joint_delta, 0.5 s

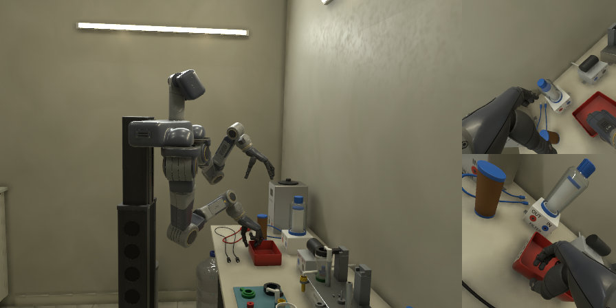R joints -90 29 32 75 -44 -77 52, 335 201 51, 0 0 -100, 99 13 0, 23, tips 15 28 124, 24 66 126, 6 66 125, -10 40 66, -22 39 59. L joints -105 -67 136 130 71 -111 32, 366 297 340, 0 0 -100, -100 0 0, 96, tips 15 12 123, 21 -106 124, 4 -106 125, -13 -107 122, -28 -104 102. Torso joints 595. Base. Camera 274 -1431 622, -2 99 -10, 100 3 2

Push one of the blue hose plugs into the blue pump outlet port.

R500498500496500505504491t500505500i500494500m500495500r500500500l500499500 B500500500
